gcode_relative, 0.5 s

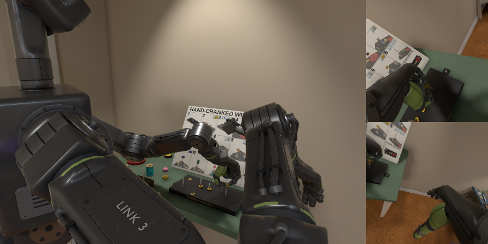R 433 -332 967, -1 0 -100, 100 1 -1, 96, tips 15 -12 123, 21 106 124, 4 106 125, -13 107 122, -28 104 102. L 525 -60 853, 0 5 -100, -99 11 0, 4, tips 17 -33 107, 18 -59 108, 7 -44 65, -10 -42 57, -22 -41 52. Base. Camera 17 -589 1264, 52 82 -24, 85 -53 -1

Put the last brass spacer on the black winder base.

T2 G91 G1 X-0.2 Y0.1 Z-12.2 A0.0 B0.0 C0.0 S0.0
